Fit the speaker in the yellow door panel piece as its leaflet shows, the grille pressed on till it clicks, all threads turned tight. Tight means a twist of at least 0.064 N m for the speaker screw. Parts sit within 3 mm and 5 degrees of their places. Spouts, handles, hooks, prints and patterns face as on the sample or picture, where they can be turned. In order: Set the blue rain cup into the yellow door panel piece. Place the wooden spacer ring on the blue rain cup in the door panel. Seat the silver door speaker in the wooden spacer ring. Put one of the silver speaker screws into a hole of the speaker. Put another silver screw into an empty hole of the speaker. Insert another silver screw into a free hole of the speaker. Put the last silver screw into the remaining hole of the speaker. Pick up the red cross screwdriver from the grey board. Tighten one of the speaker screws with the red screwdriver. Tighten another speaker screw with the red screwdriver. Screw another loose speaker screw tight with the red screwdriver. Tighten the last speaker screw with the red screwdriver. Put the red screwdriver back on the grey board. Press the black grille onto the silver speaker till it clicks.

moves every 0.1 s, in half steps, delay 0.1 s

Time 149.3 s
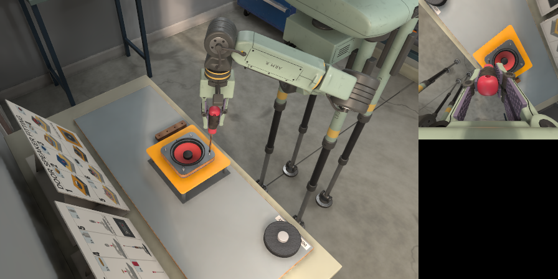C549 R500668418495600495401495488029e587641416

hold
R500498500500494500500
hold
hold
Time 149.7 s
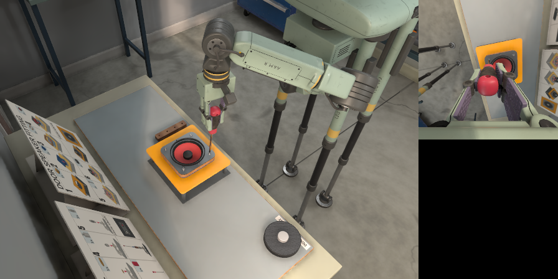C549 R501668418497600497411496455029e586640416

R500506500
R500512500500508500500
R500510497497550500500
R500506500494594500500e488550468
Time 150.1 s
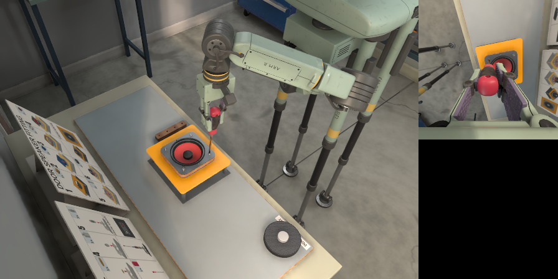C549 R500669418497600496410496457029e587640416

R500504500492618501500
R500504500493624502500e497540479
R500504500493622502500e507518492
R500504500492624501500e508516494
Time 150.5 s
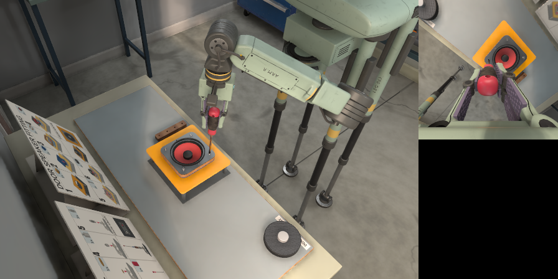C549 R500669418493600495405495530029e585649410

R500504500492624501500e510512495
R498504499492626501500e507512495
R500506500492624501500e507512495
R500506500492626501500e507508498
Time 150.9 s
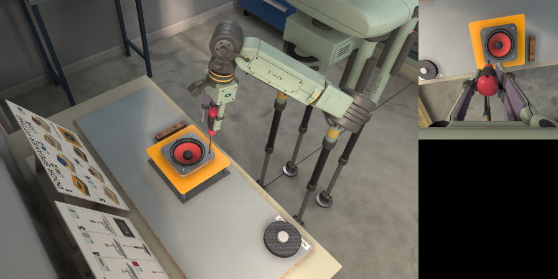C549 R500669418489599497462499592029e586651410

R501506498492624501500e504506498
R500506497492624501500e498510496
R498506499492626501500e497504497
R498506499492626501500e497492503
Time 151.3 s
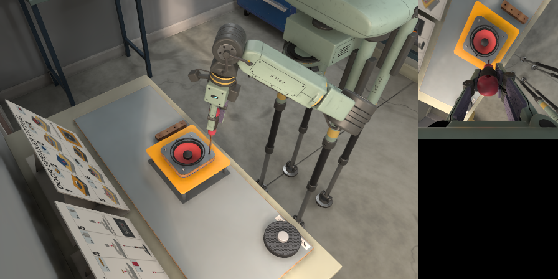C549 R501669418487599502547505588029e587653409

R500506500492626501500e497494503
R500506500492622501500e489502498
R498506499492622501500e490498499
R498506499492624501500e489494501
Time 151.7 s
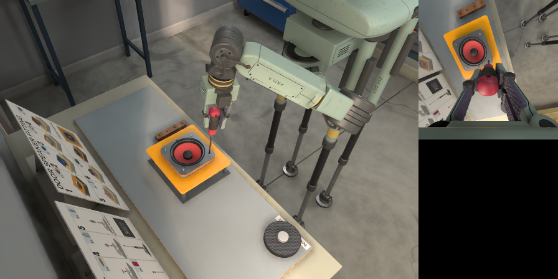C549 R501669418490599505598509519029e586652409

R500506500492626501500e487498499
R500506500492622501500e487498499
R498506499492624501500e493494502
R498506499493616502500e490500499
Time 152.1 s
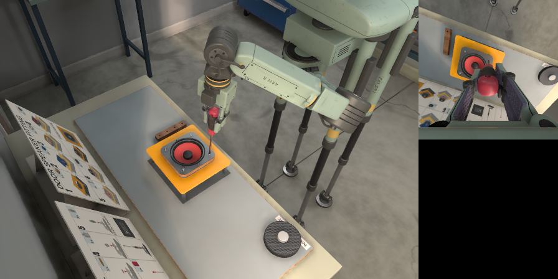C549 R501669418495600506577507436029e583651409

R500506500494578500500
R500506500497530500500
hold
hold
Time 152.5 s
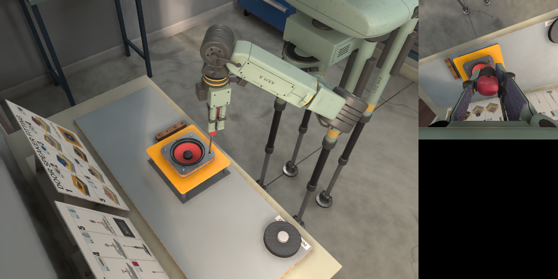C549 R501669418498600504532504405029e581651409

R498496499504460498500
R498488499507418498500
R500486500508388499500e532450530
R502492501507382501500e539448534
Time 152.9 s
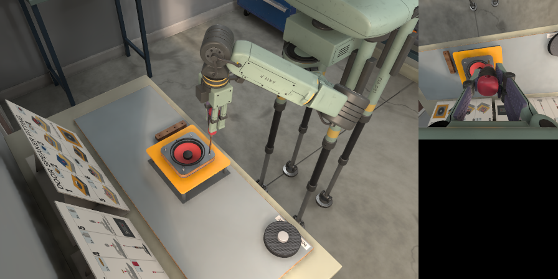C549 R500668418497600506557506418029e583648411

R503498500508376499500e533466523
R500500500508378499500e519494506
R500500500508374499500e516500503
R500500500508374499500e514498505
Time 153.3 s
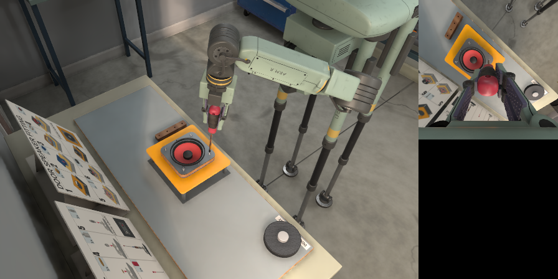C549 R500668418492599506599509490029e589641415

R502498501510374498500e511500502
R500500500510374498500e505506497
R500500500510376498500e503508497
R500502500508376499500e500506497
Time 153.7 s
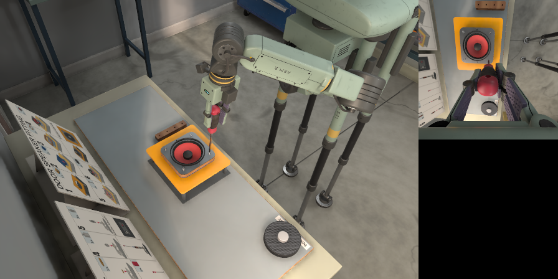C549 R500668418488599503570506572029e591642416

R500500500507376498500e502494504
R500500500508374499500e500490506
R500500500508374499500e495494503
R500500500508376499500e489500498
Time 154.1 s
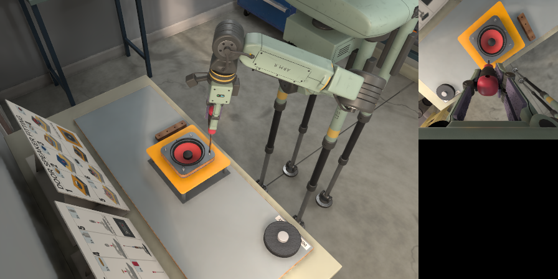C549 R500668418488599498487500599029e592641416

R500500500510378498500e484502494
R500500500510374498500e484502494
R500500500508374499500e486494501
R500500500507374498500e489492504
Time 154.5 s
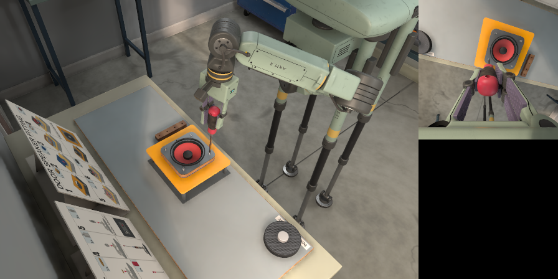C549 R500668418492600495415495552029e589641415

R500500500508376499500e486496501
R500500500508384499500e487498499
R500500500506426500500e491502498
R500498500501472498500
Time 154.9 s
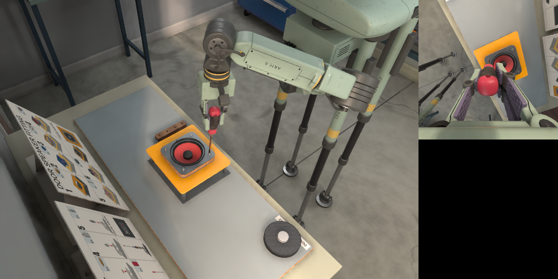C549 R500668418496600496406495467029e587640416

R500500500500494500500
hold
hold
R500504500
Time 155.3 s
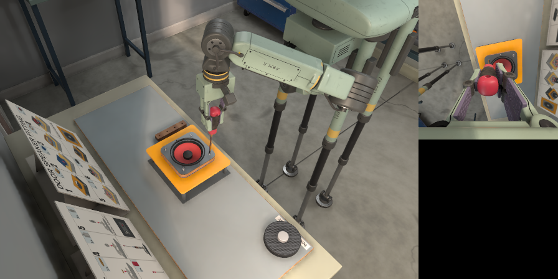C549 R500668418497600496411496455029e586641416

R499510502500508500500
R500508500497548500500
R502504501494594500500
R500504500493618502500
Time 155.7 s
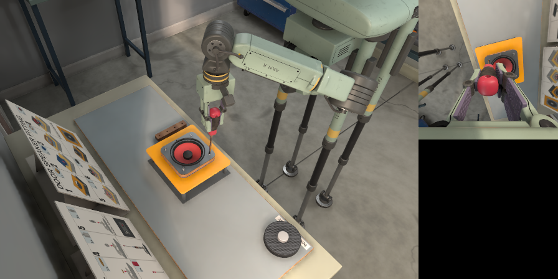C549 R500669418497600496406495467029e586642414

R500504500493622502500e497538479
R500504500492626501500e506522490
R500504500492622501500e508516494
R500504500492622501500e507514495
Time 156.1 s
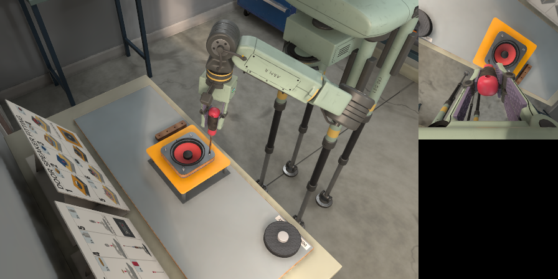C549 R500669418492600495414495551029e585650410

R500504500493624499500e507514495
R500504500492622501500e505514494
R500504500492624501500e507506498
R500504500492626501500e504504498
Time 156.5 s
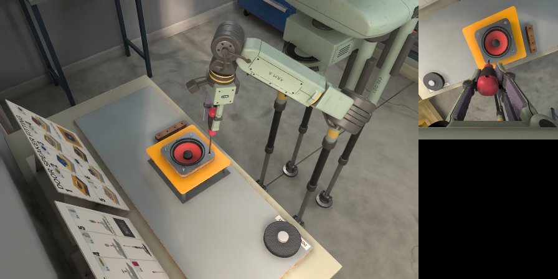C549 R501669418488599497483500599029e587652409

R498504499492624501500e503500500
R498504499493622499500e497500500
R498504499492624501500e496496502
R500504500492622501500e494498500
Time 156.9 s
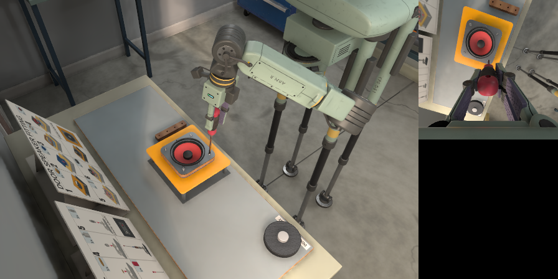C549 R501669418488599503566506575029e587652409

R500504500492622501500e490502496
R500504500492622501500e490498499
R498504499492624501500e489494501
R498504499492622501500e487498499
